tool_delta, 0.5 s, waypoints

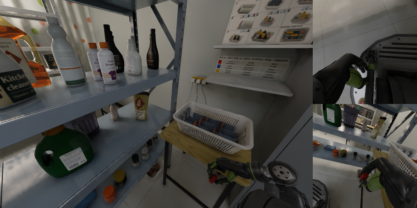R 254 508 248, -41 91 -6, -59 -21 78, 12, tips 15 34 124, 24 60 125, 6 62 125, -10 43 56, -22 42 51. L -180 967 -139, 57 82 -4, 73 -52 -44, 17, tips 15 -30 124, 23 -62 125, 6 -63 125, -10 -41 66, -21 -39 60. Base. Head -29 29. Camera 1287, 0 48 88, 100 0 0

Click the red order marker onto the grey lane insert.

R444660400497497511488t501522492i498491497m499487494r500500500l500500500 L500500500500500500501t500500500i500499500m500500500r500500500l500500500 B500500500
